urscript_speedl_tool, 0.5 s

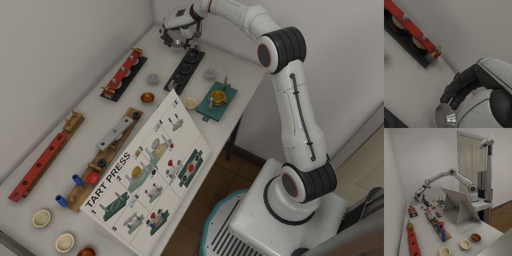R -44 911 1006, 3 99 16, -94 -3 33, 49, tips 21 31 176, 33 101 178, 9 103 178, -14 58 87, -31 57 78. Base. Camera 973, 2 84 54, 100 -2 0

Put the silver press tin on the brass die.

speedl(in_tool([0.181, -0.112, -0.083, -0.05, 0.08, -0.47]), a=5)
rq_move(190)
set_thumb([0.000, 0.000, 0.000])
set_index([0.000, 0.000, 0.000])
set_middle([0.000, 0.000, 0.000])
set_ring([0.000, 0.000, 0.000])
set_little([0.000, 0.000, 0.000])
set_base([0.000, 0.000, 0.000])
